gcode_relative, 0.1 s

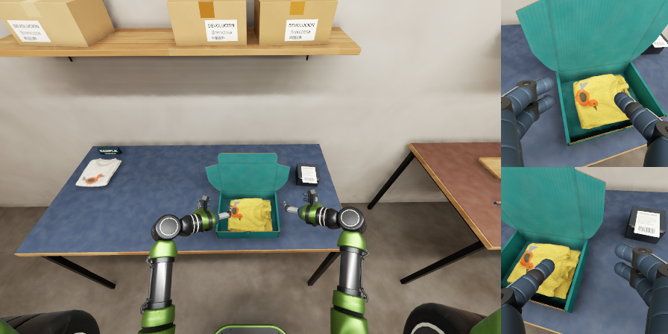R 564 -181 255, 79 25 -56, 30 -95 -1, 69, tips 0 -44 146, 12 42 147, -12 42 147. L 541 124 254, 79 -26 -55, -30 -95 1, 69, tips 0 43 146, 12 -42 147, -12 -42 147. Base. Head 0 48. Camera 111 0 953, 67 0 -74, 0 -100 0

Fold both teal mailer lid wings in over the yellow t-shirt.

T1 G91 G1 X10.7 Y-1.1 Z-2.0 A0.7 B-1.9 C0.6 S69.5
T2 G91 G1 X13.9 Y7.4 Z-1.3 A-0.7 B-2.0 C-0.6 S69.5
